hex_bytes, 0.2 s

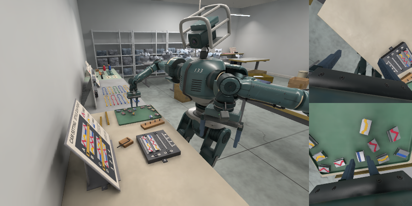R -178 524 1222, 0 100 -1, -92 -1 -40, 34. L 237 341 481, 0 100 0, -82 0 57, 110. Base. Camera 574, 0 38 92, 100 0 0

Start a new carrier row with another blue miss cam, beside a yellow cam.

7F980383A800800800B02800800800800800800000800800800
